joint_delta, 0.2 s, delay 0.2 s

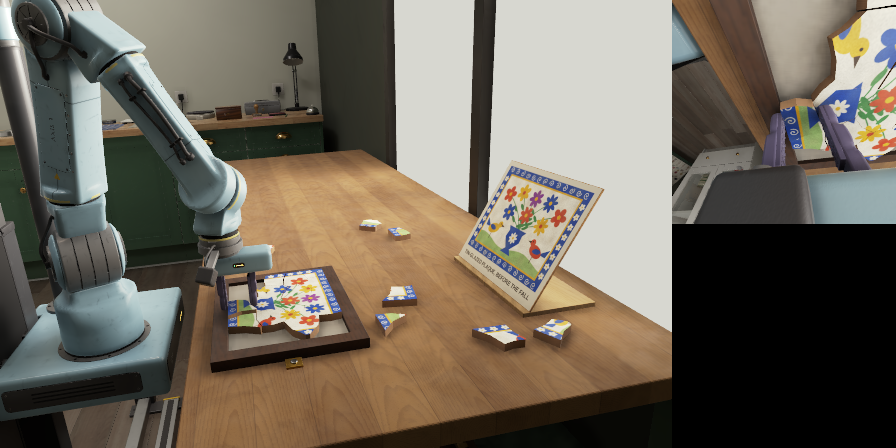R joints 67 10 37 139 -22 39 -121, 311 -172 37, 0 0 -100, 100 0 0, 35. Torso joints 375. Base. Camera 358 -933 397, 18 94 -30, 98 -20 -5

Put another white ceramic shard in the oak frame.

R501499500502501499499515
